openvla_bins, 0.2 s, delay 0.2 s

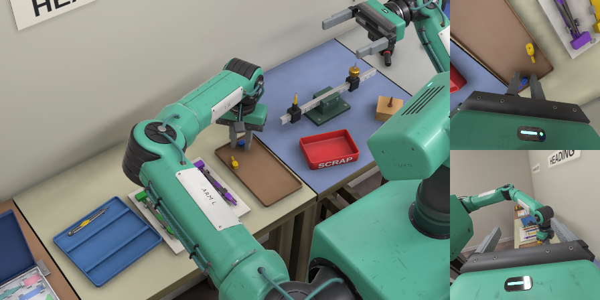R 255 -239 1496, -86 41 -29, -50 -61 62, 110. L 38 -16 1682, 0 69 73, -97 -19 18, 23. Camera 2043, 0 -68 -73

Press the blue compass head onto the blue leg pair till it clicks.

128 128 128 128 128 128 255 132 128 128 129 126 125 54
